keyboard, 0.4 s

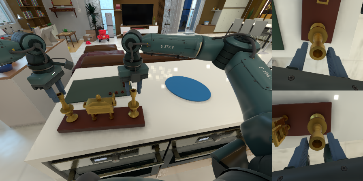R -12 297 371, 0 100 0, 96 0 27, 39. L -325 297 344, -1 100 0, -2 0 -100, 39. Base. Head -22 38. Camera 486, 0 62 79, 100 0 0

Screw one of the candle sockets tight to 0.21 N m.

R> a1 r1 q47 L> r1 q47
